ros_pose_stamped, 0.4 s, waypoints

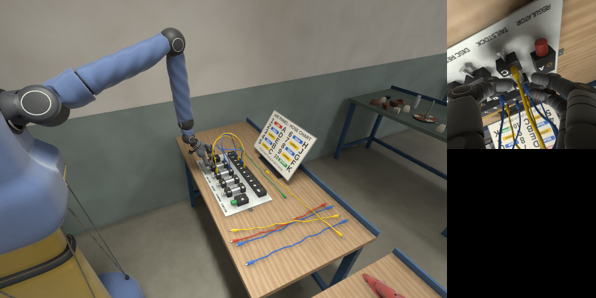R 239 -938 939, 6 -54 -84, 87 -39 31, 29, tips 0 -26 159, 15 25 160, -15 24 160. Base. Camera -890 -530 1847, 75 -33 -57, -42 -91 -2
pose: {position: {x: 0.2389, y: -0.9381, z: 0.9390}, orientation: {x: 0.825, y: 0.488, z: -0.119, w: 0.259}}
gripper: {position: 0.0290}
thumb: {thumb_x: 0.0000, thumb_y: -0.0265, thumb_z: 0.1589}
index: {index_x: 0.0152, index_y: 0.0255, index_z: 0.1602}
middle: {middle_x: -0.0152, middle_y: 0.0245, middle_z: 0.1600}
base: {forward: 0.0000, left: 0.0000, turn_left: 0.000}

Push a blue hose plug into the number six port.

pose: {position: {x: 0.2552, y: -0.9112, z: 1.0862}, orientation: {x: 0.856, y: 0.503, z: -0.051, w: 0.102}}
gripper: {position: 0.0288}
thumb: {thumb_x: 0.0000, thumb_y: -0.0260, thumb_z: 0.1590}
index: {index_x: 0.0152, index_y: 0.0255, index_z: 0.1605}
middle: {middle_x: -0.0152, middle_y: 0.0254, middle_z: 0.1600}
